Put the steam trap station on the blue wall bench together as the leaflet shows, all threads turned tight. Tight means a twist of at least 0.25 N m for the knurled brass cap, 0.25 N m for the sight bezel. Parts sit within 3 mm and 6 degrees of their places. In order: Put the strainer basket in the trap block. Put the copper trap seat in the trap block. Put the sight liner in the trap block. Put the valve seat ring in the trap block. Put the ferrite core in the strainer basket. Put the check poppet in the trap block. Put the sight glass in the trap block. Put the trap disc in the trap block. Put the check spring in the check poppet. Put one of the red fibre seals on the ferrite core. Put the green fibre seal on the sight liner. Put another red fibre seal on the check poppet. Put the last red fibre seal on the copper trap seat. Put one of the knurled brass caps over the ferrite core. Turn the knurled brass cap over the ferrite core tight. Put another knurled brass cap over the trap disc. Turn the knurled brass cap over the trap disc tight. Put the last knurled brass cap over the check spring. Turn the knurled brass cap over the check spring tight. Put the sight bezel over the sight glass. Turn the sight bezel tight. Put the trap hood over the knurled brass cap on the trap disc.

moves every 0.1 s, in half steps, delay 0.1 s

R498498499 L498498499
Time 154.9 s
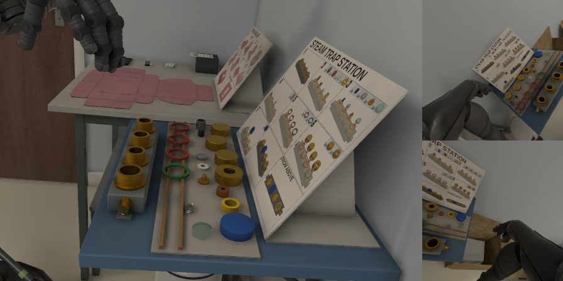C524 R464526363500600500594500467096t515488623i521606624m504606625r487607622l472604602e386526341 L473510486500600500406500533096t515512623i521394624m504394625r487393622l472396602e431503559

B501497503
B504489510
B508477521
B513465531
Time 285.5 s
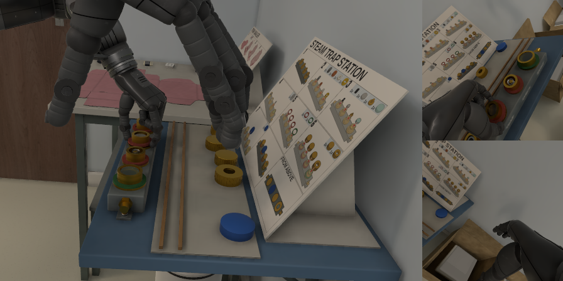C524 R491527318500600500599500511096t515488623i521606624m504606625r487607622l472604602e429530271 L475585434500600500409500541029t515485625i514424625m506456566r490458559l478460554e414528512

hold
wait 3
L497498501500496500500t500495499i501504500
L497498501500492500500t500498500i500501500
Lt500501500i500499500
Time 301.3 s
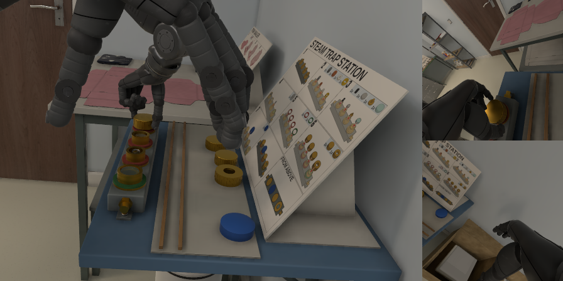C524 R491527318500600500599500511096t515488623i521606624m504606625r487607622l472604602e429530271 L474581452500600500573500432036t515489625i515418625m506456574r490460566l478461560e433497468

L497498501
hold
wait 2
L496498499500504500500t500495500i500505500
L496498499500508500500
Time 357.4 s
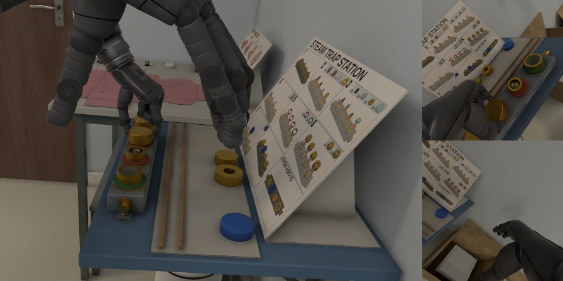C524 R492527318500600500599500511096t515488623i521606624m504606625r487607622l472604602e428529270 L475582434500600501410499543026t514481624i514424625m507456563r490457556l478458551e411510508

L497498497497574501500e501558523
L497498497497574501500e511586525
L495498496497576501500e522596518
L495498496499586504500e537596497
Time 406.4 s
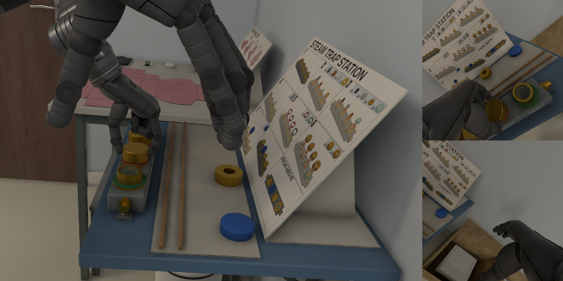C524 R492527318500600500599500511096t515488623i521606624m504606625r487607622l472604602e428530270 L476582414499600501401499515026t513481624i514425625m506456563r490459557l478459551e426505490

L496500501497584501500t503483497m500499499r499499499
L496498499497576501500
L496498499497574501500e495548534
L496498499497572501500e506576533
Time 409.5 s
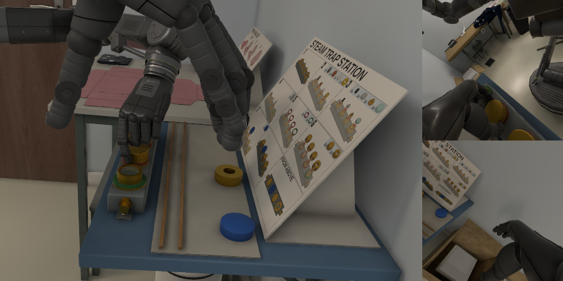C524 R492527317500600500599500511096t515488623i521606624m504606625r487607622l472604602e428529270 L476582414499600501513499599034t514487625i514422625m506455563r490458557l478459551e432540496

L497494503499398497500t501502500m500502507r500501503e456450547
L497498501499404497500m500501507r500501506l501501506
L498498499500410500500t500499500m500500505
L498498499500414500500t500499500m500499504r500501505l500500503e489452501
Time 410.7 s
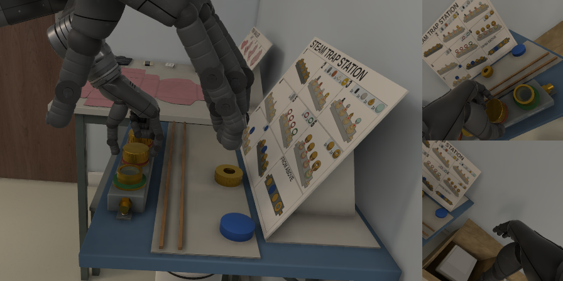C524 R492527318500600500599500511096t515488623i521606624m504606625r487607622l472604602e428529270 L475582414499600499405499470036t515488625i515418625m506456574r490460566l478460559e436517483

L497498501504380501500e543488394
L497498503504382501500e531482397
L497498503503382503500e519474401
L496496501501380503500e507460401
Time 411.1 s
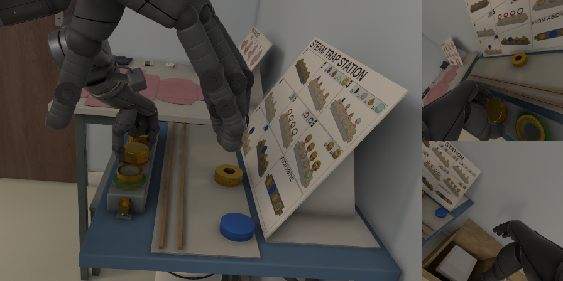C524 R492527318500600500599500511096t515488623i521606624m504606625r487607622l472604602e428529270 L476582414499600500456499410036t515488625i515418625m506456574r490460566l478460559e442513464

L496500501501384503500e500462410
L497496501500400500500e500478435
L497496501500416500500e502494454
L497498503502426501500e491478449
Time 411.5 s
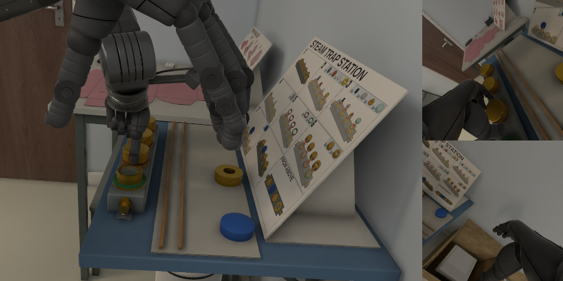C524 R491527317500600500599500511096t515488623i521606624m504606625r487607622l472604602e428529270 L475582414499600500526500403036t515488625i515418625m506456574r490460566l478460559e442508451

L497498501500450500500e488472452
L498496499500478500500
hold
L499498504500500500500
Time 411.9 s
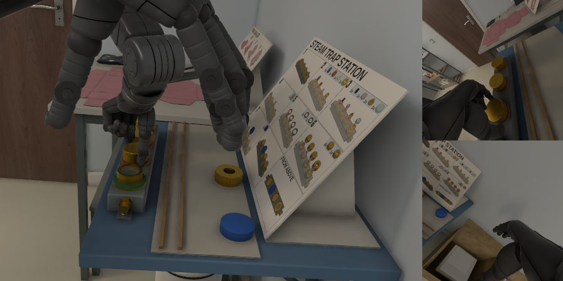C524 R491527317500600500599500511096t515488623i521606624m504606625r487607622l472604602e428529270 L475582414499600500547501412036t515488625i515418625m506456574r490460566l478460559e441504445

hold
L497498501498502499500t500496500i500505500
L497498501500506500500
L497498501500508500500t500496500i500505500
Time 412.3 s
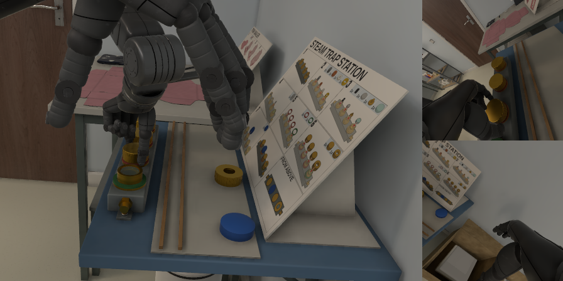C524 R491527318500600500599500511096t515488623i521606624m504606625r487607622l472604602e428529270 L475582414499600500546500411032t515486625i515422625m506456574r490460566l478460559e440504445

Lt500496500i500505500
Lt500496500i501501500
Lt500496500
Lt500494499i501508499r500500499
Lt501485497i502518497m500500497r500500497l501500498
L497498503500514500500t502477494i503526493e506512513
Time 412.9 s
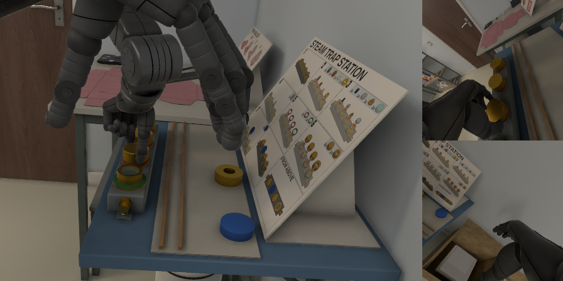C524 R491527318500600500599500511096t515488623i521606624m504606625r487607622l472604602e428529270 L475582414499600500544500410027t515482625i515423625m506456574r490460566l478460559e440504445

L497498501498552499500t502477494m500500497r500500497l501500497
L499498502498586499500t502476494i503526493m500500497r500500497
L499496502499602497500m500500497r500500497l501500498e489484541
L499496502499604497500m500500497r500500497l500500498
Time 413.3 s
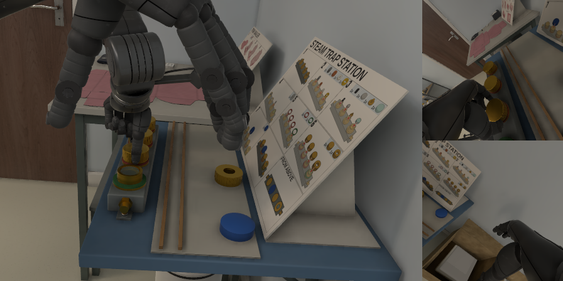C524 R491527318500600500599500511096t515488623i521606624m504606625r487607622l472604602e428529270 L475582414499600500505500400025t515481624i514425625m506456569r490460562l479460556e439503451

L500498500498604499500
L500498500498604499500i504525494m500500497r500499497l500499498
L498498499498604499500e475486570
L498498499498604499500m500500497r500499498l500499498
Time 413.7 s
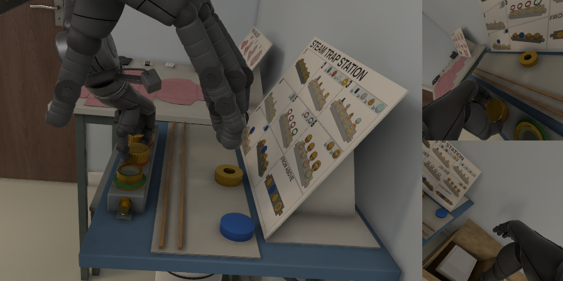C524 R491527318500600500599500511096t515488623i521606624m504606625r487607622l472604602e428529270 L475582415499600500438499421025t515481624i514425625m506456566r490459559l479460553e436500464

L499498497498606499500e468498586
L499498497498604499500
L496498499498604499500m500499499r500499499l500499499
L496498499497602501500e462528591
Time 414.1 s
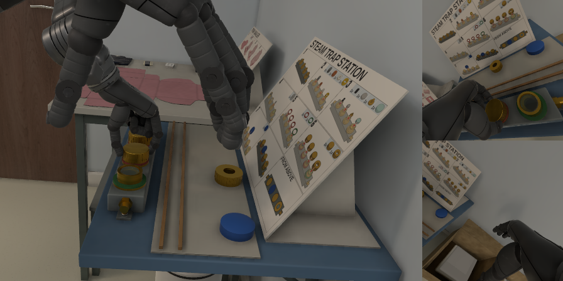C524 R492527318500600500599500511096t515488623i521606624m504606625r487607622l472604602e428529270 L476582415499600501402499482025t513481624i514425625m506456564r490459557l478459552e429502482

L496498499497600501500
L496498499497594501500i504526493r500499499
L496498499496580501500e478524543
L495498496496564501500
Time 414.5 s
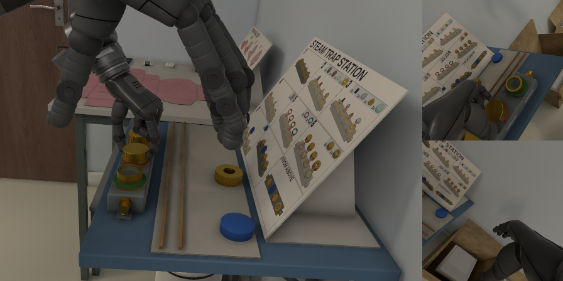C524 R492527318500600500599500511096t515488623i521606624m504606625r487607622l472604602e428529270 L476582415499600501412499547026t514481624i514425625m506455563r490458556l478458551e423507495

L495498496497556501500
L495498496499554502500
L494498498499554502500
L496498501497554501500
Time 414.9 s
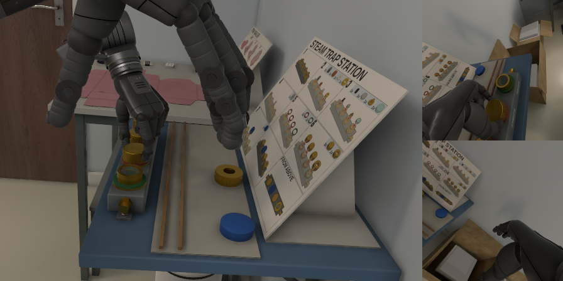C524 R491527318500600500599500511096t515488623i521606624m504606625r487607622l472604602e428529270 L476582414500600500437500577026t517481624i514426625m506455563r490457556l478458551e423513499

L496498501497556501500
L496498501499554502500t497476494i504525494
L496498499500542500500e514530496
L496498499500528500500
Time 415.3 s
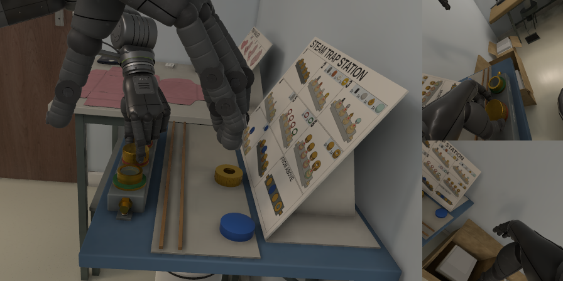C524 R492527318500600500599500511096t515488623i521606624m504606625r487607622l472604602e428529270 L476582414499600500468500595025t521480624i514426625m506455563r490457556l478458551e426522500

L496498501500496500500t493476494
hold
Lt492476494
hold
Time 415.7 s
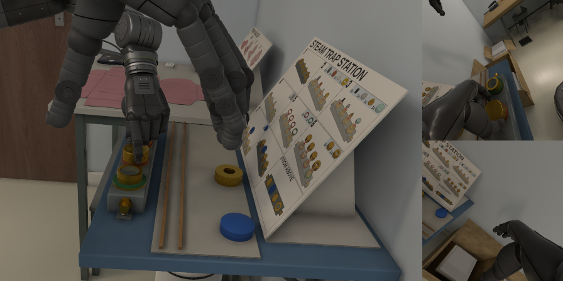C524 R491527318500600500599500511096t515488623i521606624m504606625r487607622l472604602e428529270 L475582414499600499468500595025t519481624i514426625m506455563r490457556l478458551e425522500

L499498502
Lt496482496i504519496
L499498502500498500500t498494499i501507499
L497498501500494500500t500501500i500499500
L497498501i500499500
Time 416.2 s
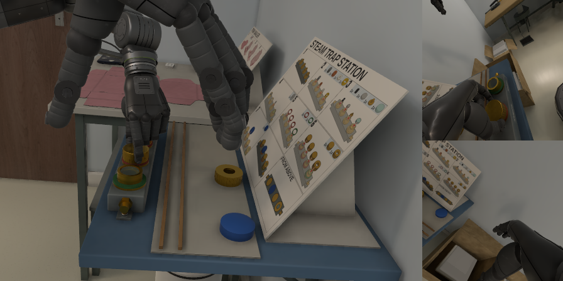C524 R491527318500600500599500511096t515488623i521606624m504606625r487607622l472604602e428529270 L475582414499600499466500594027t520482624i514425625m506455563r490457556l478458551e425521500

L497494501t499501500i500498500
L499478502501504498500t499502500i500498500
L508460502503502499500t499505500i500495500m500500502r500501501l500501501
L544464506503478499500t497511500i500490500m500501505r500503503l500500503
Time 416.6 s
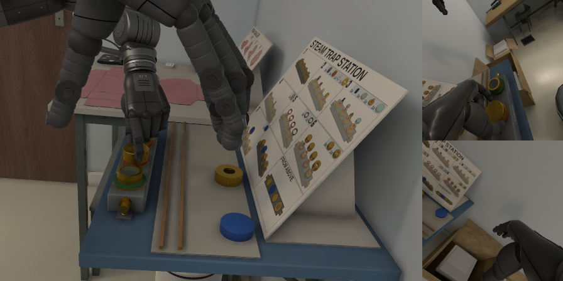C524 R491527318500600500599500511096t515488623i521606624m504606625r487607622l472604602e428529270 L476579414500600500466500594032t519485625i514421625m506455564r490458556l478458551e425520500

L582482507500450500500t497509500i501492500m500500506r500502506l500501504
L606500509500434500500t497505500m500500506l501503504e525468455
L610510510500430500500m500500505r500500503l501502504e529462444
L610514510501428498500m500501504r500500502l501501503
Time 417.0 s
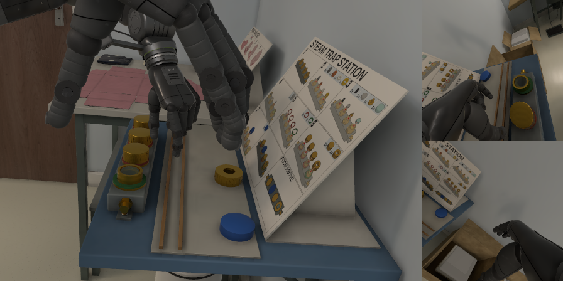C524 R492527318500600500599500511096t515488623i521606624m504606625r487607622l472604602e428529270 L495578416499600500433499574044t516494625i515413625m506456571r490460562l478461557e429514492

L606518509501428498500m500501503r500500502
L600522509501434498500r500500502l500500502
L590522508501442496500r500500502
L567522507501460496500r500500502e529506442
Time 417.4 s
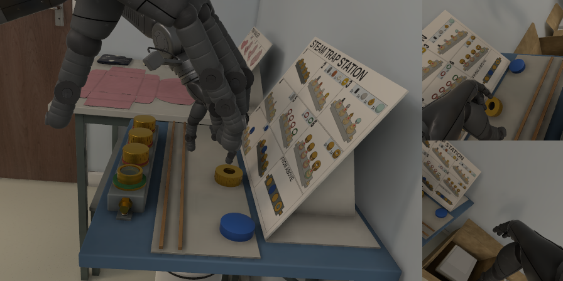C524 R491527317500600500599500511096t515488623i521606624m504606625r487607622l472604602e428529270 L515582417499600500407499537044t515494625i515413625m506457574r490460565l479461559e437512478

L542520505501478498500e522510459
L521512507
L505504504
hold
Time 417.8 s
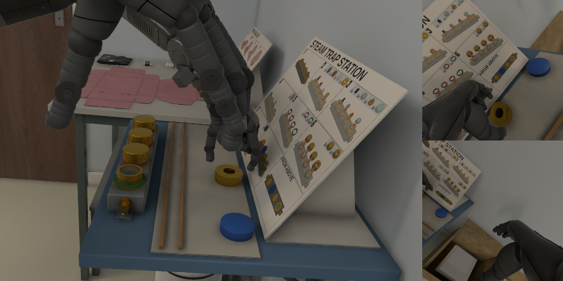C524 R492527318500600500599500511096t515488623i521606624m504606625r487607622l472604602e428529270 L521585418499600500404499528044t515494625i515413625m506457574r490460566l478461560e439513473

hold
hold
L499514502
L499530502
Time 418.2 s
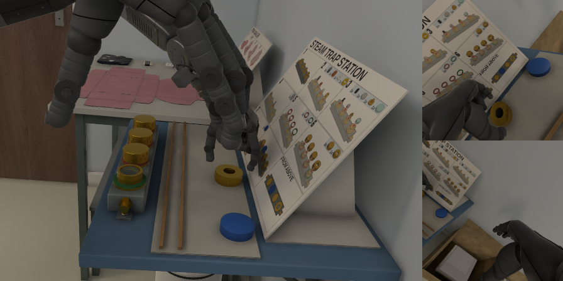C524 R491527318500600500599500511096t515488623i521606624m504606625r487607622l472604602e428529270 L521585417500600500404499528044t515494625i515413625m506457574r490460566l478461560e440514473

L497534503e508530507
L497524501e506526506
L497512503e502516507
hold
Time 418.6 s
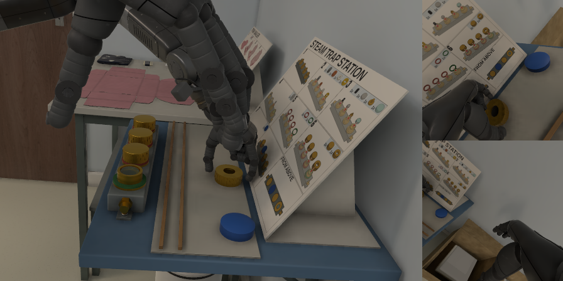C524 R492527318500600500599500511096t515488623i521606624m504606625r487607622l472604602e428529270 L521591418499600500404499528044t515494625i515413625m506457574r490460566l478461560e441518474

L497496501
hold
hold
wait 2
L499498504
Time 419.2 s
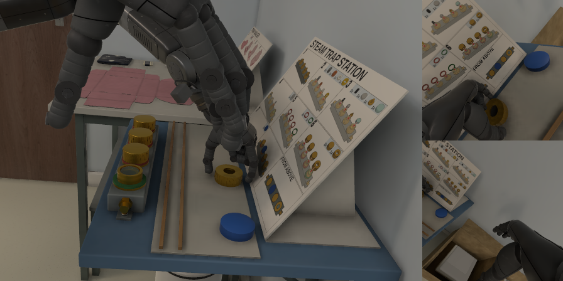C524 R492527318500600500599500511096t515488623i521606624m504606625r487607622l472604602e428529270 L521591418499600500404499528044t515494625i515413625m506457574r490460566l478461560e441518474

hold
hold
hold
L497496501500496500500t500496500i501505500
L497496501501492498500
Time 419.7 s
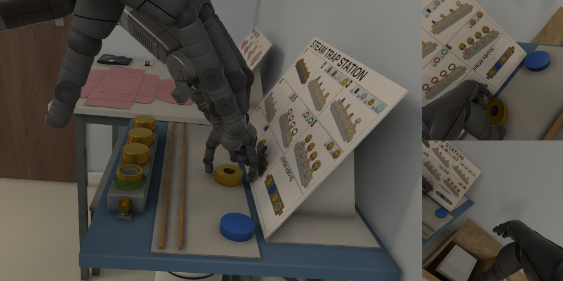C524 R491527318500600500599500511096t515488623i521606624m504606625r487607622l472604602e428529270 L521591418499600500404499527042t515493625i515415625m506457574r490460566l478461560e441518474

Li500505500
L497498501t500497500i500505500
Lt500497500i500505500
Lt500497500i500505500
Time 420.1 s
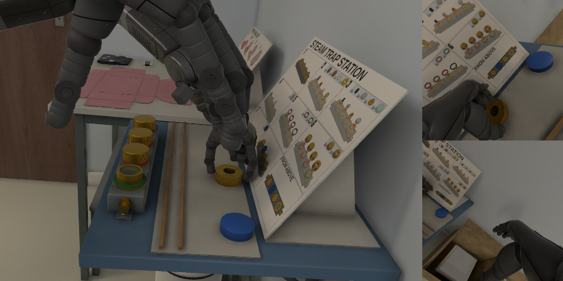C524 R491527318500600500599500511096t515488623i521606624m504606625r487607622l472604602e428529270 L521591418500600501403500525034t515489625i515422625m506457574r490460566l478461560e441517473

Lt500497500i500501500
Lt500496500i500499500
Lt500498500i500504500
Lt501492499i501511499m500500498r500500498l501500498
Lt501485498i502518497m500500497r500500497
L497496501t501483497i502518496m500500497r500500497l501500497
L490480497500504500500t501482497i502519496m500500497r500500497
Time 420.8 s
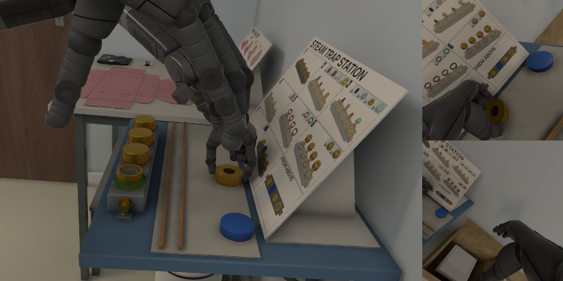C524 R492527318500600500599500511096t515488623i521606624m504606625r487607622l472604602e428529270 L522591418500600501403500525031t515486624i515424625m506457572r490460564l479461558e441518473

L481464494m500500497r500500497l500500497
L469458486498484499500m500500497r500500497
L459464483500460500500m500500497r500500497l500499498e491460482
L452472478500436500500m500500497r500499497l500499498e498460461
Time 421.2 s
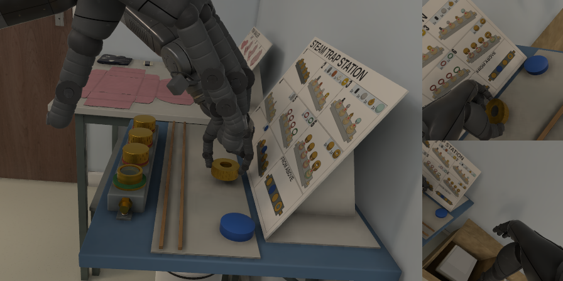C524 R491527318500600500599500511096t515488623i521606624m504606625r487607622l472604602e428529270 L517586416500600500402500519030t515486624i516425625m506457568r491460560l479461554e439512473

L452476478500422500500e505474453
L450478478500414500500m500500497l500499498e513496452
L450480478500414500500r499499499e520510445
L450480478500414500500e516500432
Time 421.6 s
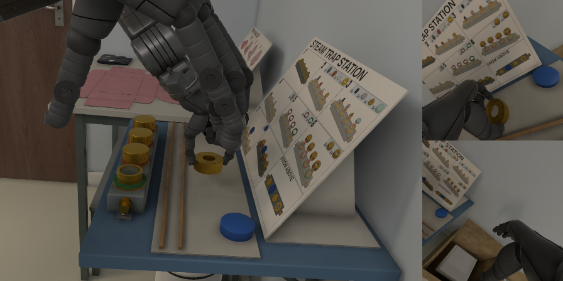C524 R491527317500600500599500511096t515488623i521606624m504606625r487607622l472604602e428529270 L508581411500600500406500467030t515486624i516425625m506457564r491459557l479459552e440509464

L449480477500412500500m500499499r499499499l500499499e512492418
L449480477501414503500e511496415
L449482475501414503500e514516425
L449484475499414502500r500498499e523548442
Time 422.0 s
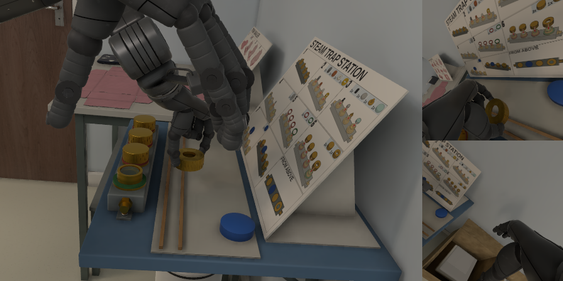C524 R491527317500600500599500511096t515488623i521606624m504606625r487607622l472604602e428529270 L499578407500600500440500420031t515486624i516425625m506456563r490458556l478458551e442509450

L449488477499412502500e527572454
L448488479499412502500e519554449
L446488478501414503500e501512439
L445486476501416503500e487478435
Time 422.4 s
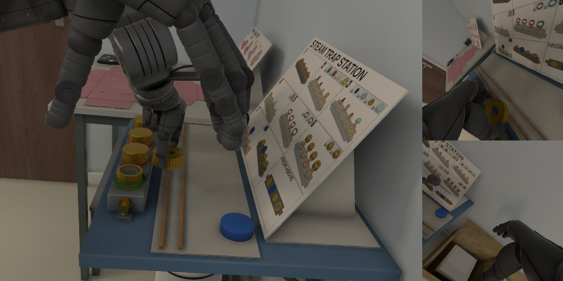C524 R492527318500600500599500511096t515488623i521606624m504606625r487607622l472604602e428529270 L489576402500600500496500400031t515486624i516425625m506456563r490457556l478458551e445517440

L447488476500422500500e483470448
L449492477500440500500e480464458
L452500480499464502500e473452453
L468508488497482501500e476460463
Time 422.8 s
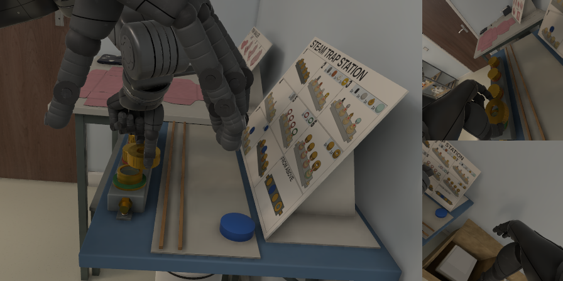C524 R491527317500600500599500511096t515488623i521606624m504606625r487607622l472604602e428529270 L479574397500600501542501409031t515486624i516424625m506456563r490457556l478458551e441509431

L487512496e490486478
L497510501
hold
hold
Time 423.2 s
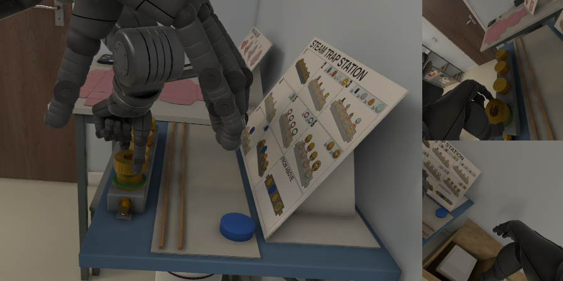C524 R491527318500600500599500511096t515488623i521606624m504606625r487607622l472604602e429529270 L476577396500600500547500412031t515486624i516425625m506456563r490457556l478458551e440507429

hold
hold
hold
hold
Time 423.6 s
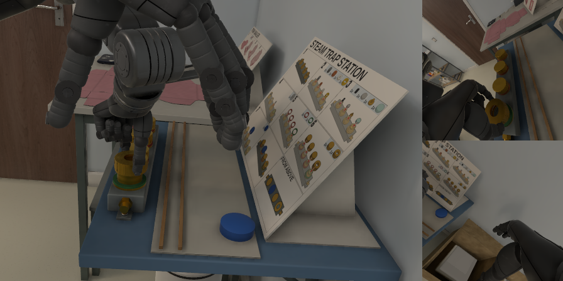C524 R491527318500600500599500511096t515488623i521606624m504606625r487607622l472604602e428529270 L476577396500600500547500412031t515486624i516425625m506456563r490457556l478458551e440507429

L495500503
L493502502
L493504502e498498493
L495506503e498498493
L497508503e499500491
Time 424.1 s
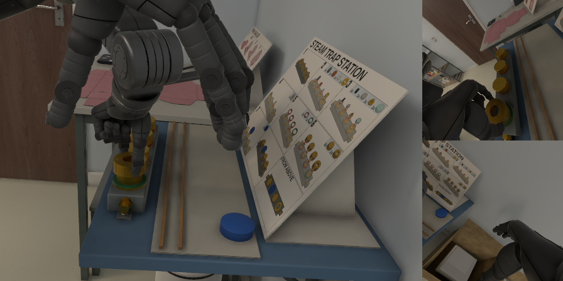C524 R491527318500600500599500511096t515488623i521606624m504606625r487607622l472604602e428529270 L476578396500600500547500412031t515486624i516425625m506456563r490457556l478458551e440507429

L497508501
L497510501
L497508501
L497508503
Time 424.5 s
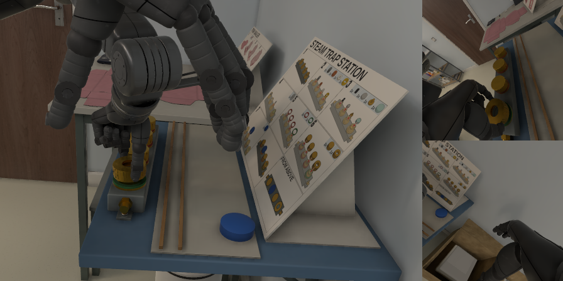C524 R492527318500600500599500511096t515488623i521606624m504606625r487607622l472604602e428529270 L476580396500600500547500412031t515486624i516424625m506456563r490457556l478458551e440507428

L497508501
hold
L497496501
hold
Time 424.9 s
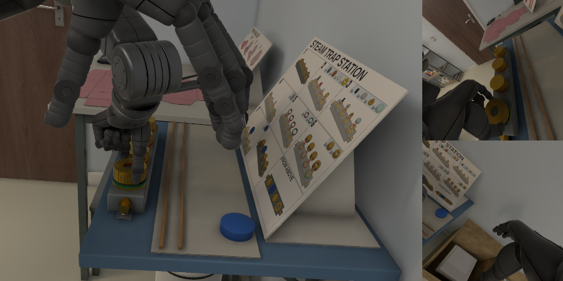C524 R491527318500600500599500511096t515488623i521606624m504606625r487607622l472604602e428529270 L476581396500600500547500412031t516486624i516425625m506456563r490457556l478458551e440508428

hold
hold
hold
hold
L495500503500546500500e508506520
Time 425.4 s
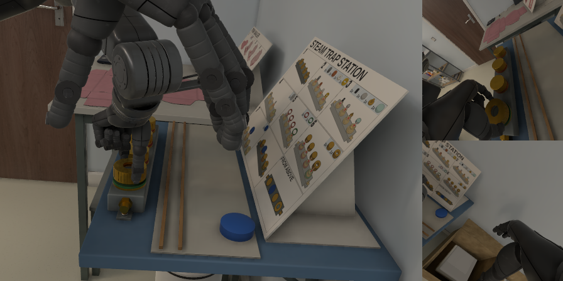C524 R491527318500600500599500511096t515488623i521606624m504606625r487607622l472604602e428529270 L476581396500600500547500412031t516486624i516425625m506456563r490457556l478458551e440508428

L495500503499592502500e518516550
L496500501499618502500e523528571
L496500501500620500500e525544586
L496498501499622497500e517534585
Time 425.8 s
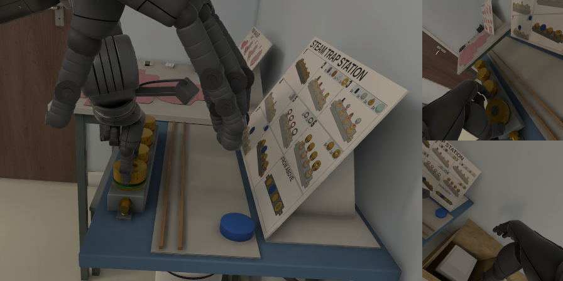C524 R492527318500600500599500511096t515488623i521606624m504606625r487607622l472604602e428529270 L476581396499600500479500402031t518486624i516425625m506456563r490457556l478458551e444512441

L496498499498622499500
L494498498500620500500
L494500500500622500500
L494500500500622500500
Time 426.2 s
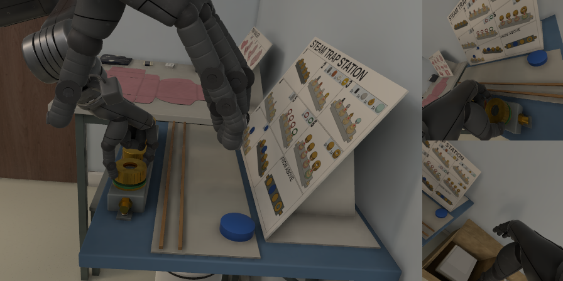C524 R491527318500600500599500511096t515488623i521606624m504606625r487607622l472604602e428529270 L476581396500600500414500449030t518485624i515423625m506456563r490457556l478458551e443513459

L494500500500622500500
L494500500499620502500t498484497m500499500
L493500502497618501500e467532601
L493500502497610501500
